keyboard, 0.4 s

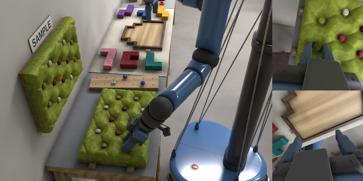R 67 727 1594, 0 100 0, 40 0 92, 94. L -62 823 714, -54 84 8, 15 0 99, 31. Base. Camera 886, -2 63 78, 100 3 0

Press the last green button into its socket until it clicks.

L> a2 r4 k2 l12 z2
